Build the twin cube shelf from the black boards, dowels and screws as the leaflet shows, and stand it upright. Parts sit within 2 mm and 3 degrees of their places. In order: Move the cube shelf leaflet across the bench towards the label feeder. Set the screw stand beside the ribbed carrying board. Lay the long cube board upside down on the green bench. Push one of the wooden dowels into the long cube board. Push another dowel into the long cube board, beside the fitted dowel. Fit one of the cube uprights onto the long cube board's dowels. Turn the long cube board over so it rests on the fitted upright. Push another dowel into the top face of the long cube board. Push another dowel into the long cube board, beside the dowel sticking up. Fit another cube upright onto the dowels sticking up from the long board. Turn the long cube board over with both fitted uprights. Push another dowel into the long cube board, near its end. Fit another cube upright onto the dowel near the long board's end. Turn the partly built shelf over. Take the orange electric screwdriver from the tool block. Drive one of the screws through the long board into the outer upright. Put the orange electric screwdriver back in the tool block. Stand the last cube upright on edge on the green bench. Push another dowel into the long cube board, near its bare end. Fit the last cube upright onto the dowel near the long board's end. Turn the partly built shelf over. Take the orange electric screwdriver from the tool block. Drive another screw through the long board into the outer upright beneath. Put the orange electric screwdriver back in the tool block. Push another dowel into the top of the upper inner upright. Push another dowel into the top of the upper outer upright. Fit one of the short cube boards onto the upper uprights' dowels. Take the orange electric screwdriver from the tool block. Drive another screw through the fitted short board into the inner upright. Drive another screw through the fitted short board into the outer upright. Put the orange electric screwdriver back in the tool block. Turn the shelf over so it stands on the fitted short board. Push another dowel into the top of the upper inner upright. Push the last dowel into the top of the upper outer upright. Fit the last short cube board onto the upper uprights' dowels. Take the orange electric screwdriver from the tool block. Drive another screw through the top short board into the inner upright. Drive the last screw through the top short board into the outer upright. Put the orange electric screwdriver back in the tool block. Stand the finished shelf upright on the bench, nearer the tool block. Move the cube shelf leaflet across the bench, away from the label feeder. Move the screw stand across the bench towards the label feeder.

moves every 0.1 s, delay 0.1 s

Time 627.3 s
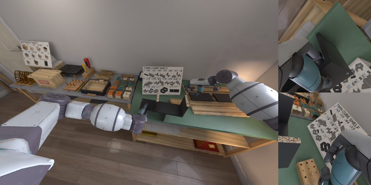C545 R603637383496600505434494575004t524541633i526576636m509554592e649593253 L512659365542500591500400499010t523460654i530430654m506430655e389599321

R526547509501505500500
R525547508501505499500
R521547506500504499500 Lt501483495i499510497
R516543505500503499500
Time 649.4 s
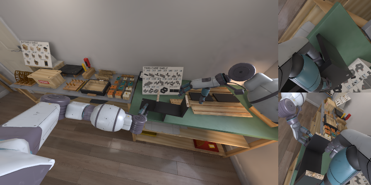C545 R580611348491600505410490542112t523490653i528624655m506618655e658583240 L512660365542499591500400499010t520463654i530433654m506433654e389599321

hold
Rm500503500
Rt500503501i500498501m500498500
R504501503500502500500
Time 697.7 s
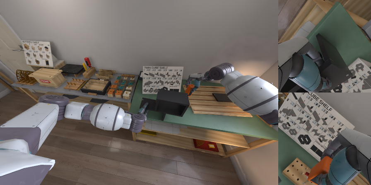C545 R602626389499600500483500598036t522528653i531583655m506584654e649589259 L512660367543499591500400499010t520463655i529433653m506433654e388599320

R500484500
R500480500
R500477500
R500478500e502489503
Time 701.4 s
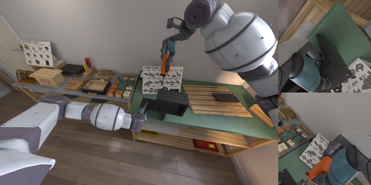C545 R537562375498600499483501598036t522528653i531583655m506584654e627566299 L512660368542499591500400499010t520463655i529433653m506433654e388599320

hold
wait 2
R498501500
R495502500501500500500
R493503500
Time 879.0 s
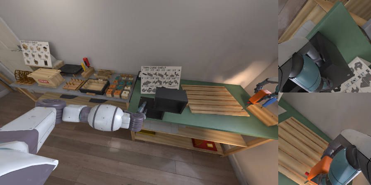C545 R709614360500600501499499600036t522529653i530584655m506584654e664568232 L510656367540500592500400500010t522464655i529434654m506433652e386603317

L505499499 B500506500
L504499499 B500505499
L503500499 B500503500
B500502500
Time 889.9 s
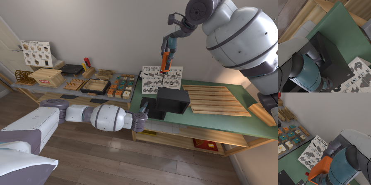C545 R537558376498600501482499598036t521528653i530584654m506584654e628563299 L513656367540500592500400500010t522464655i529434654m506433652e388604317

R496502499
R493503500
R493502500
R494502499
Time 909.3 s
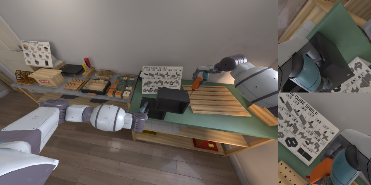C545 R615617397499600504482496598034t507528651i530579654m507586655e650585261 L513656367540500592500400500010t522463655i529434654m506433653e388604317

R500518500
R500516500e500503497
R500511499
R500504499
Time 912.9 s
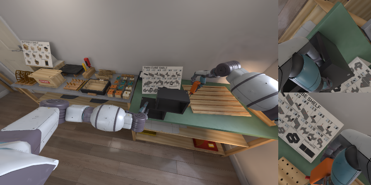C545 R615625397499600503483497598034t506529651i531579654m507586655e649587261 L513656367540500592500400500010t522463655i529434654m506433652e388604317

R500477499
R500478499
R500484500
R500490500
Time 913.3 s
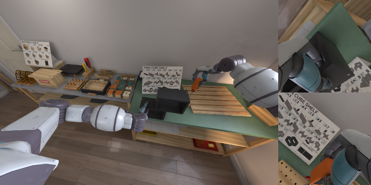C545 R615617397499600503483497598034t506529651i531579654m507586655e650585262 L513656367540500592500400500010t522463655i529434654m506433652e388604317

hold
hold
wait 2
R499494499
R498487498
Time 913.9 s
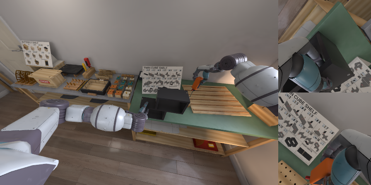C545 R615615397499600503483497598034t506529651i531579654m507586655e650584262 L513656367540500592500400500010t522463655i529434654m506433652e388604317

R494475495e504489501
R490467492e505486501
R485459488e505485501
R481457484e504486501
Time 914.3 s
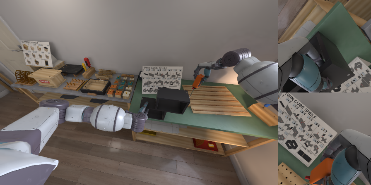C545 R613607395500600503483497598034t506529651i531579654m507586655e651580262 L513656367540500592500400500010t522463655i529434654m506433652e388604317

R479454482e504485502
R479453483e503484504
R480451484
R480449484
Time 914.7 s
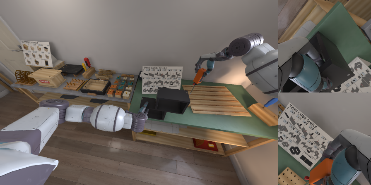C545 R605589389500600503483497598034t507529651i531579654m507586655e653574263 L513656367540500592500400500010t522463655i529434654m506433652e388604317

R480448483
R479449482
R477450481
R475454480
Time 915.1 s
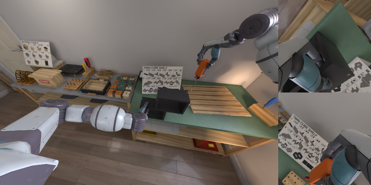C545 R595566381500600503483496598034t507529651i531579654m507586655e652566267 L513656367540500592500400500010t522463655i529434654m506433652e388604317

R472464478e497483510
R470475476
R472491477
R477504480
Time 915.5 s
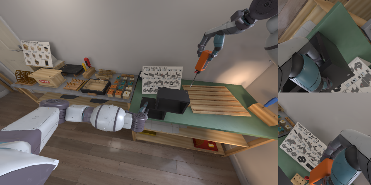C545 R584553372500600503483497598034t507529651i531579654m507586655e652561270 L513657367540500592500400500010t522463655i529434654m506433652e388604317

R485513487
R493513494
R498510498
hold
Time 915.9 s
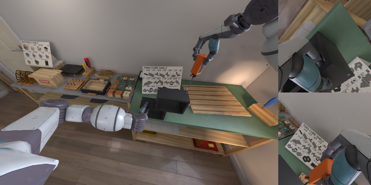C545 R578557367500600503483497598034t507529651i531579654m507586655e652563269 L513657367540500592500400500010t522463655i529434654m506433652e388604317

R500500500499500500500
hold
hold
hold
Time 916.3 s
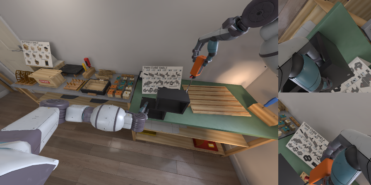C545 R578559367499600502483498598034t507529651i531579654m507586655e652564269 L513657367540500592500400500010t522463655i529434654m506433652e388604317

R502500498501499500500
R504500496502499500500
R506500496503500499500
R506500496503500499500
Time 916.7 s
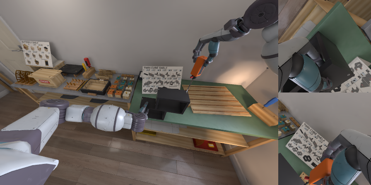C545 R580559366500600504482496598034t507529651i531579654m507586655e653564267 L513657367540500592500400500010t522463655i529434654m506433652e388604317

R504502497
R502503499
hold
R499500500
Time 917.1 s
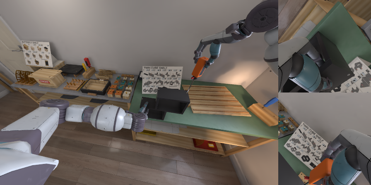C545 R581560366500600506482494598034t507529651i531579654m507586655e654565264 L513657367540500592500400500010t522463655i529434654m506433652e388604317

hold
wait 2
R501499500
hold
R501500500
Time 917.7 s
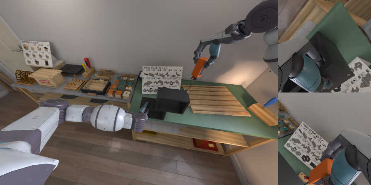C545 R581560366500600506482494598034t507529651i531579654m507586655e654565264 L513657367540500592500400500010t522463655i529434654m506433652e388604317

hold
R500502500t513540488m501484494
R500503500
R500503500
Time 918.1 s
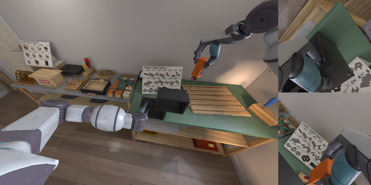C545 R581561366500600506482494598034t507529651i531579654m507586655e654565264 L513657367540500592500400500010t522463655i529434654m506433652e388604317

R500502499
R500503499
R500503499
R500502500
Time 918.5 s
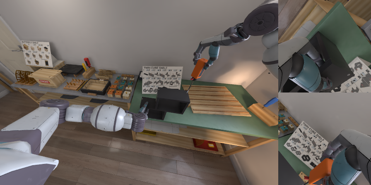C545 R581563366500600506482494598034t507529651i531579654m508586655e654566263 L513657367540500592500400500010t522463655i529434654m506433652e388604317

hold
hold
hold
R499501499
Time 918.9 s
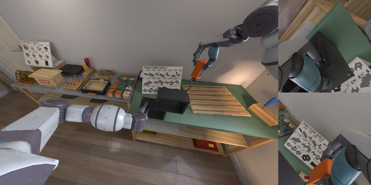C545 R581564366500600506482494598034t507529651i531579654m508586655e654566263 L513657367540500592500400500010t522463655i529434654m506433652e388604317

R498503499
R499505499
R499505499
R500507499 L500501500
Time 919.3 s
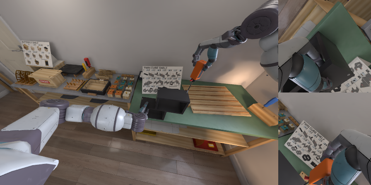C545 R581565366500600506482494598034t507529651i531579654m508586655e654567263 L513657367540500592500400500010t522463655i529434654m506433652e388604317

R500509500 L500502500
R500511500500500500500 L500504500
R500513501 L500506500
R501514502 L499507500
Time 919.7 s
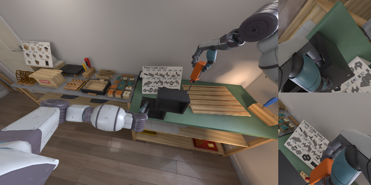C545 R581567366501600507482493598033t505529651i531578653m508587654e655568263 L513657368540499592500400499010t522465655i529435654m506434652e389605318

R501515502t520541488i498478492m498484495 L499507501
R501514502 L498507501t503477495i500507497m500502500
Lt504475494
Lt503473493i500502499m500497502
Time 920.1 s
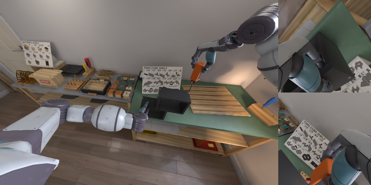C545 R581568366501600507481494598033t504529650i531579654m507587654e655568263 L514657368540499592499400499011t520470655i529440652m507437651e389605319

hold
R502512503
R502512503
Li500502499
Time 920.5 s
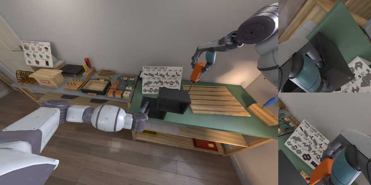C545 R581568366501600507481494598034t505529651i531579654m507587654e655568263 L514657368540499592499400499012t520469655i529439652m506435652e389605318

hold
R501512503 L499508501
R501513503 L499510501
R501514503 L499510501
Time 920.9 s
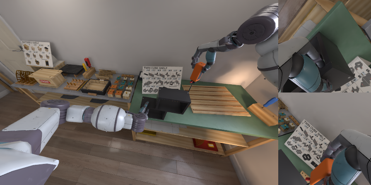C545 R581568366501600507481494598034t505529651i531579654m507587654e655568263 L513657368540499592499400499012t520469655i529439652m506435652e389605318

R502514503
L499509501
R503514503
R502515503
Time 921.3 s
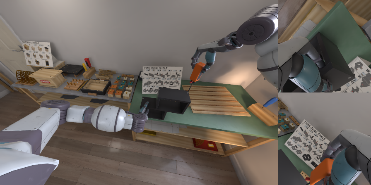C545 R581568366501600507481493598034t505529651i531579654m507587654e655569263 L513658368540499592499400499013t520470655i529439652m506435652e389605318

hold
hold
hold
hold
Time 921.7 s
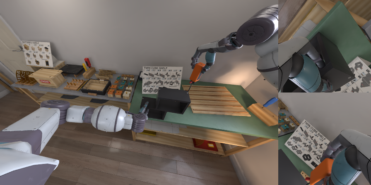C545 R581569366501600507481493598034t505529651i531579654m507587654e655569263 L513658368540498592499400499013t520470655i529439652m506435652e389605318

R502514503
R502515503 L500509501
hold
R503515503
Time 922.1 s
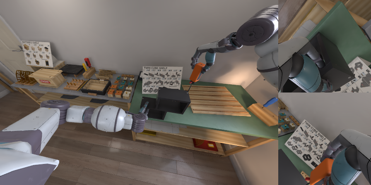C545 R581569366501600507481493598034t505529651i531579654m507587654e655569262 L513658368540498592499400499013t521470655i529439652m506435652e389605318

hold
hold
R502515503
R502515503
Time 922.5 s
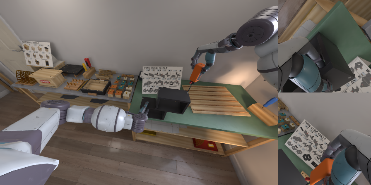C545 R581569366501600507481493598034t505529651i531579654m507587654e655569262 L513658368540498592499400499012t521470655i529439652m506435652e389605318

hold
R503515503
hold
R502515503
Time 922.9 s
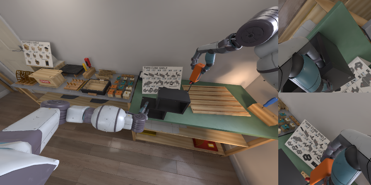C545 R581570366501600507481493598034t504529651i531579654m507587655e656569262 L513658368540498592499400499012t521470655i529439652m506435652e389605318

R502516503
hold
hold
R502516504
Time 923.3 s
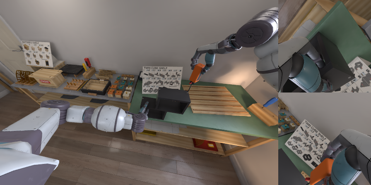C545 R581570366501600507480493598033t504529650i531579654m507587655e656569262 L513658368540498592499400499012t521470655i529439652m506435652e389605318

hold
hold
R503516503
hold
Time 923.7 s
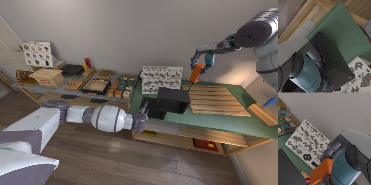C545 R581570366501600507480493598033t503530650i531578654m507587655e655569262 L513658368540498592499400499012t521470655i529439652m506435652e389605318

R502516503
R502516503
hold
R503516503
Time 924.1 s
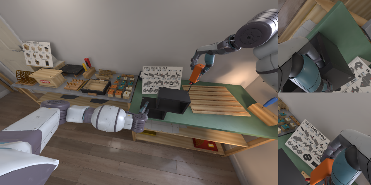C545 R581571366501600507480493598033t503530650i531578654m507588655e656570262 L513658368540498592499400499012t521470655i529439652m506435652e389605318

hold
R502517503
hold
R502517504
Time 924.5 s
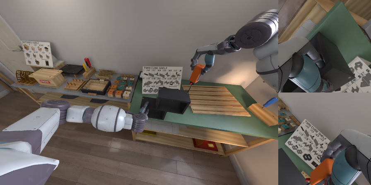C545 R581571366501600508480493598033t502530650i531578654m507588655e656570261 L514658368540498592499400499012t520470655i529439652m506435652e389605318

hold
hold
R502517503
hold
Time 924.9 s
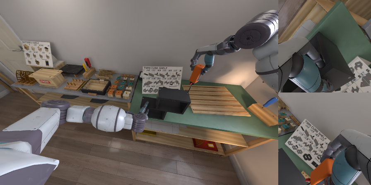C545 R581571366501600507480493598033t502530650i531578653m507588655e656570261 L514658368540498592499400498013t520470655i529439652m506435652e389605318

R503517503
hold
hold
hold
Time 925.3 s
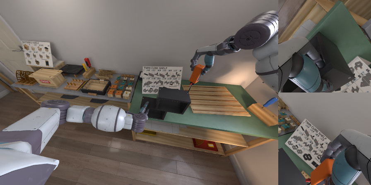C545 R581572366501600508480493598032t499530649i531576653m508588655e656570261 L514657368540498592499400498013t520470655i529439652m506435652e389605318

hold
L499509500
L499508500
L499507501
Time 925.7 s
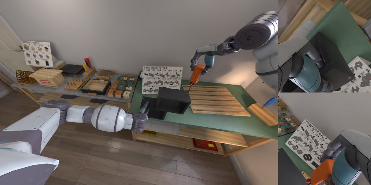C545 R581572366501600508480493598031t499530649i531576653m508588655e656570261 L514657368540498592499400499013t520470655i529439652m506435652e389605318

L498506501
L498505500
L498505500
Lt504474494
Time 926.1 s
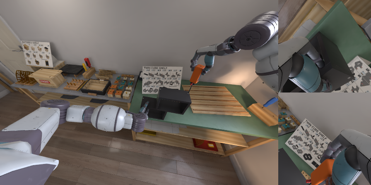C545 R581572366501600507480493598032t499530649i531576653m508588655e655570261 L514656368540499592499400499012t519469655i529439652m506435652e389605318

Li500503499
hold
Lt504476494i500504498
hold
L498507500t505476494
L497506500
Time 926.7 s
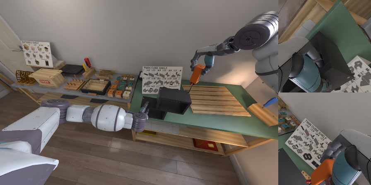C545 R581572366501600507480493598032t499530649i531576653m508588655e655570261 L514656368540499592499400499011t519468655i530438652m506435652e389605318

hold
hold
Li500505498
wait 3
R501508502 L497509500
R501503502 L497511500
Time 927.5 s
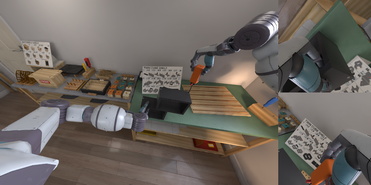C545 R581572366501600507480493598032t499530649i531576653m508588655e655570261 L514656368540499592500400499011t519467655i530438652m506434653e389604318

R500500503e501497500 L498508500
R501499502 L499504500
R502499501t520540488m499484495 Li499507497m500501499
R502497501 L501502499t503480495i499509497
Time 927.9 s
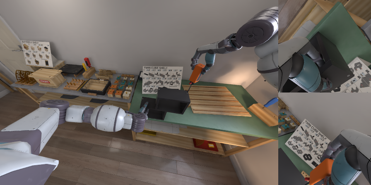C545 R581570365501600506481494598034t506529651i531579654m507587655e656568260 L513657367540499592500400500010t521465655i530435653m506434653e388605317

R501494501t514541487i498476491m500486495
R500491501t511542486
R500488500 L501503499500500500500
R500486500t510541487i499475490 L501503499
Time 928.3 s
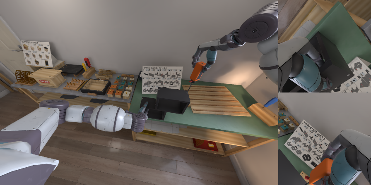C545 R581566366500600506482494598035t507528651i530580654m506586655e655567262 L513657367539499592500400499010t522464655i530434654m506433653e388605317

R501482500
R500481501
R500488501t510541487 Lt501481495i500511495
hold
